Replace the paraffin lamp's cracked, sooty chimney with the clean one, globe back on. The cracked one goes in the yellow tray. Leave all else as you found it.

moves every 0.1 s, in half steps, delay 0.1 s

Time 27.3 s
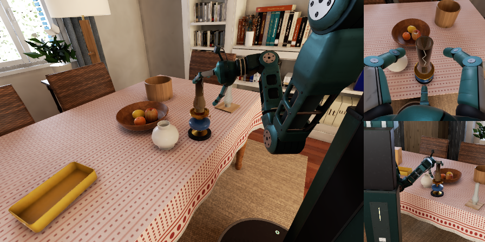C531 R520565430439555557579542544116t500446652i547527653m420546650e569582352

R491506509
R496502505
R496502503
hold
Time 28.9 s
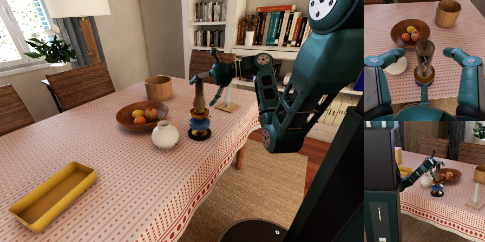C531 R519566431439555557579542544114t500447652i544525652m420546650e568582352

Rt500517501i490494501
Rt500517499i489493500
Ri488493499
Ri488493499
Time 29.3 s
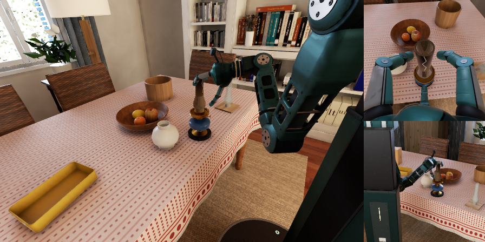C531 R519566431439555557579542544087t500471653i530518654m420546650e568582352

hold
Rt500503499i490494498
Rt500505499i487493497
Rt500507498i486492496
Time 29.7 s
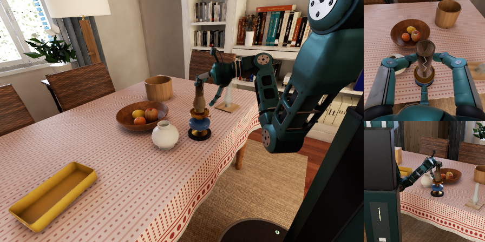C531 R519566431439555558579542544080t500474653i524514654m420546650e568582352

Rt500509497i485491494
Rt500511496i484491493
R498494499t500513495
R498484499
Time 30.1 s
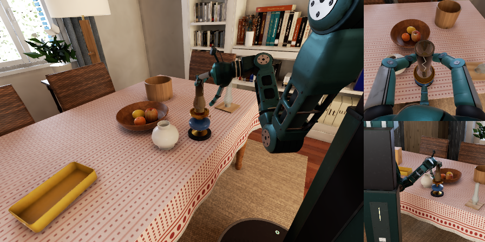C531 R519565431439555557579542544079t500475653i523513654m420546650e568582353

R499468502
R497460501
R489448495
R478444487499498502500
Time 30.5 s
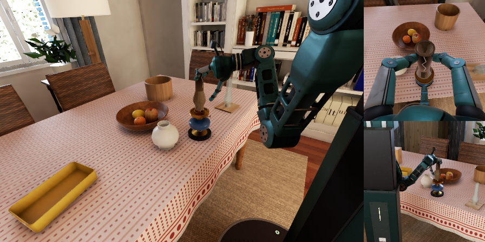C531 R518557430439555557579542544079t500475653i523513654m420546650e568581358

R454460471499494502500
R430486457500492500500
R415506447500492500500
R408514442502490501500
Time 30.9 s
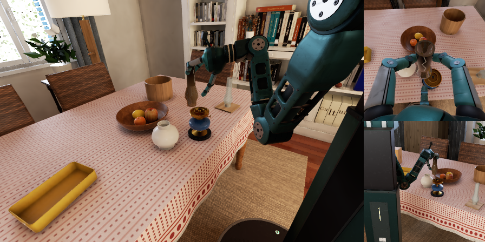C531 R505552422437555554577542548079t500475653i523513654m420546650e563580359

R406516441502490501500
R408514442500490500500
R408516442499490502500
R408516442499490502500
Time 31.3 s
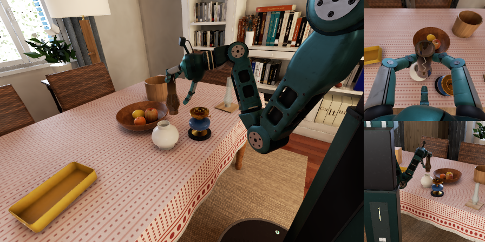C531 R485554410433555550574542553079t500475653i523513654m420546650e557582352

R406516441500488500500
R406516441500488500500
R406516443501490503500
R407516444501490503500
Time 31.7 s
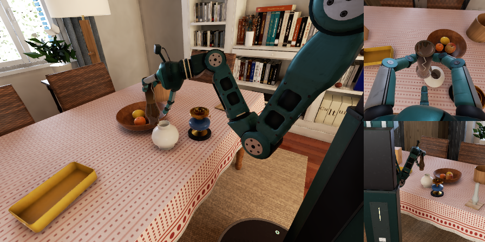C531 R465557397430555545570542558079t500475653i523513654m420546650e551581349

R407514444499490502500
R407514444500490500500
R406516443500490500500
R406516441499488502500
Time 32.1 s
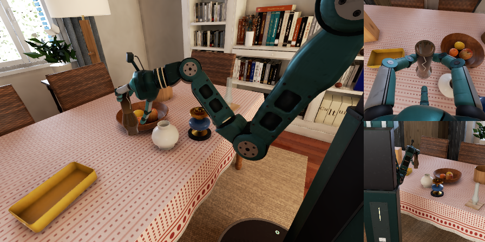C531 R445560385427555540566542563079t500475653i523513654m420546650e543579347

R406516443499488502500
R407514444500490500500
R407514444500490500500
R406516443499490502500
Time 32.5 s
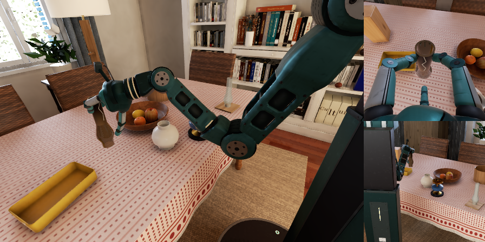C531 R426563372424555535561542567079t500475653i523513654m420546650e532576345

R406516443499490502500
R406516443500490500500
R406514445502488501500
R406516445499488502500
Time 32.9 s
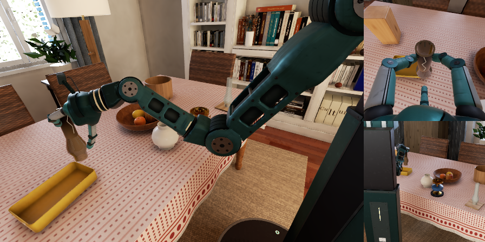C531 R406566360422555529556542572079t500475653i523513654m420546650e520569343

R414528449499490502500
R425540457500492500500
R450554471
R471560486
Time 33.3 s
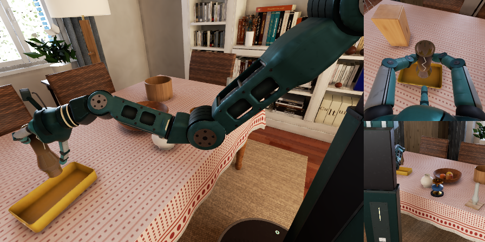C531 R390574350420555525552542575079t500475653i523513654m420546650e510561340

R489552499499498502500
R496534503
R500520504
R499512502
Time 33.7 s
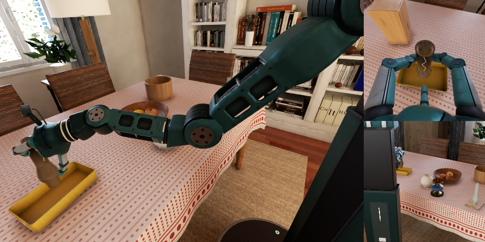C531 R389581349420554524551542575079t500475653i523513654m420546650e510561340

hold
hold
hold
R498510499503500499500
